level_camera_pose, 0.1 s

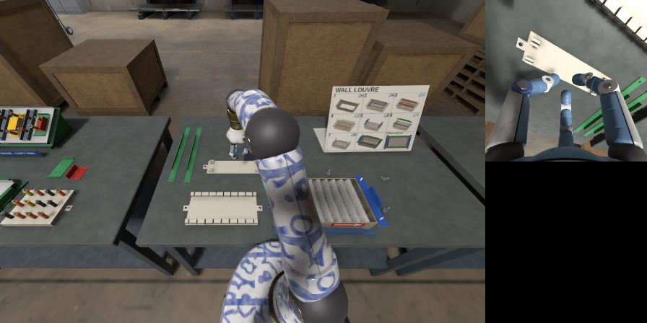R -18 575 554, 0 100 1, -100 0 0, 24, tips 0 -21 147, 17 10 146, -17 10 146. Base. Head 0 49. Camera 1546, 0 75 66, 100 0 0
R496644389500600501400500500024t500500500i500500500m500500500 B500500500 E500500

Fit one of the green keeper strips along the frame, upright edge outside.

R495644389500600501400500500024m501500501 B500537500
